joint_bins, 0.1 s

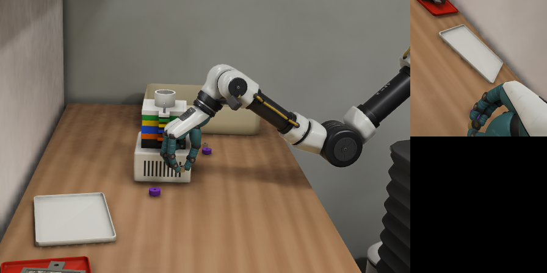R joints 45 -1 84 5 -87 -8, 641 -208 78, 0 0 -100, 99 16 0, 10, tips 15 35 124, 23 60 125, 6 59 124, -10 40 59, -21 40 54. Torso joints 297. Base. Camera 948 1263 623, -23 -93 -30, -97 22 5

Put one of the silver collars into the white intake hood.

134 130 129 130 120 129 0 128 128 128 128 128 128 128 128 128 128 128 128 128 128 128 128 128 128 128
